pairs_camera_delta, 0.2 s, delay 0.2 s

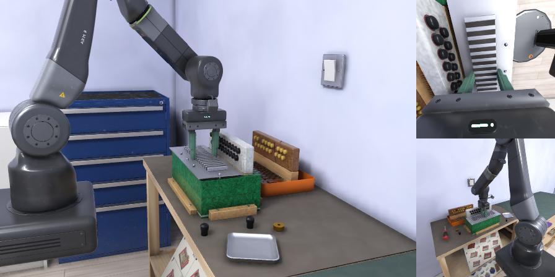R -12 42 995, -1 97 23, -95 6 -32, 49. Base. Camera 387, 1 -97 -23

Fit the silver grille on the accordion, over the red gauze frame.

position x=+1 y=+6 z=+1 rotation rx=+0.0 ry=+0.0 rz=-0.1 grip=-10
